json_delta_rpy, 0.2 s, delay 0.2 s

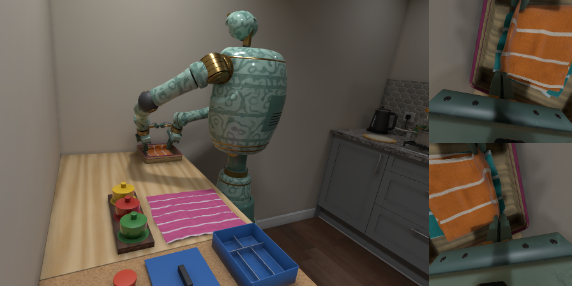R 470 37 41, 40 4 -92, 83 -44 34, 3. L 527 161 38, 21 -34 -92, -87 37 -34, 2. Base. Camera -599 1127 537, 53 -80 -28, -81 -58 10

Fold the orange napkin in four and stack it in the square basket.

{"right": {"position": {"x": 2.7, "y": -1.0, "z": 0.6}, "rotation": {"roll": 0.0, "pitch": 0.0, "yaw": -0.5}, "grip": 0.09}, "left": {"position": {"x": 1.8, "y": -1.6, "z": -0.8}, "rotation": {"roll": 0.0, "pitch": -0.6, "yaw": 0.0}, "grip": 0.16}}
